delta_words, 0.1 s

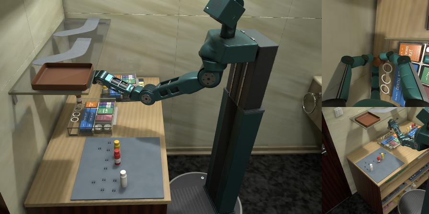R -455 856 1383, -55 79 29, 70 62 -36, 21, tips 0 -15 150, 18 11 151, -18 10 152. Base. Camera 1014, 2 57 82, 100 -4 0

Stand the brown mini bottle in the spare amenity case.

R left 1 down 2 near 1 close 14t500500500i492495496m508496496 B500500500
